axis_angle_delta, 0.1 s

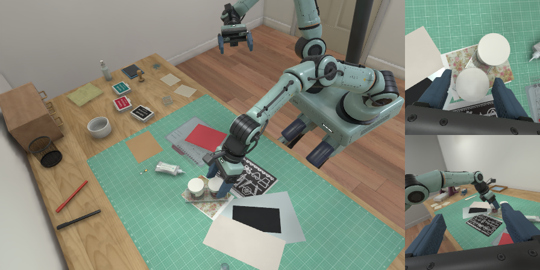R 309 -156 1046, 42 90 -7, 91 -42 0, 94. L 590 188 824, 43 -3 -90, -7 -100 0, 69. Camera 774 612 1538, -24 -65 -72, -89 44 -9

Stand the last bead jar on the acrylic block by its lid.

left position: -0.1 0.0 0.2
